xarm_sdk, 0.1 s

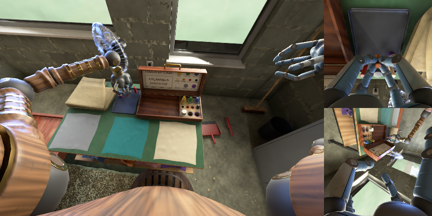R 609 -503 1243, 17 81 -56, 67 33 67, 40, tips 0 -30 179, 146 0 157, 0 30 179, -146 0 157. L 677 311 911, 0 -1 -100, -69 72 -1, 13, tips 0 15 179, 15 0 179, 0 -17 178, -17 0 178. Camera 105 2 1629, 53 4 -85, 7 -100 0
right.set_servo_cartesian([608.7, -503.3, 1242.9, 129.9, -28.9, 146.2])
right.set_gripper_position(176)
right.move_thumb(0.0, -30.1, 178.9)
right.move_index(145.8, 0.0, 157.5)
right.move_middle(-0.3, 30.0, 178.6)
right.move_ring(-145.8, 0.0, 157.3)
left.set_servo_cartesian([676.9, 310.7, 911.3, -179.7, -0.1, -136.4])
left.set_gripper_position(56)
left.move_thumb(0.0, 15.4, 178.8)
left.move_index(15.4, -0.5, 178.6)
left.move_middle(-0.3, -17.2, 178.4)
left.move_ring(-17.4, 0.2, 178.3)

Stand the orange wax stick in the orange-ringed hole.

right.set_servo_cartesian([608.6, -503.3, 1242.9, 129.9, -28.9, 146.2])
right.set_gripper_position(175)
right.move_index(145.5, 0.0, 158.1)
right.move_middle(-0.3, 29.8, 178.6)
right.move_ring(-145.6, 0.0, 157.5)
left.set_servo_cartesian([676.8, 310.7, 930.9, -179.7, -0.2, -136.3])
left.set_gripper_position(0)
left.move_thumb(0.0, 8.7, 175.5)
left.move_index(7.3, -0.4, 174.1)
left.move_middle(-0.2, -8.1, 173.4)
left.move_ring(-9.1, 0.0, 173.9)
